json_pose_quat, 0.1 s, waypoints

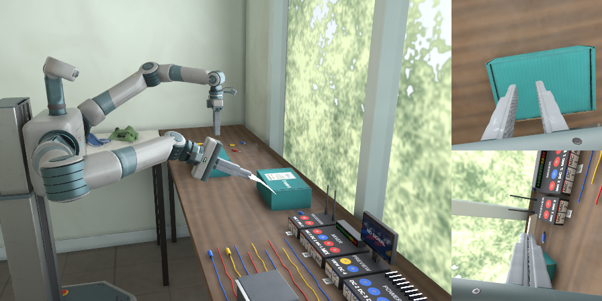R 692 -445 211, 90 -2 -43, -43 -3 -90, 0. L 718 236 179, 0 0 -100, -4 -100 0, 30. Base. Camera 395 -1569 655, 19 94 -30, 98 -20 -1
{"right": {"position": [0.692, -0.445, 0.211], "rotation": [0.363, -0.604, 0.592, -0.391], "gripper": 0.000}, "left": {"position": [0.718, 0.236, 0.179], "rotation": [0.002, -1.000, 0.018, 0.000], "gripper": 0.030}, "base": [0.000, 0.000, 0.000]}

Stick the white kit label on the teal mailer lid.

{"right": {"position": [0.701, -0.358, 0.214], "rotation": [0.366, -0.612, 0.586, -0.384]}, "left": {"position": [0.718, 0.235, 0.179], "rotation": [0.002, -1.000, 0.019, 0.001]}, "base": [0.000, 0.001, 0.000]}
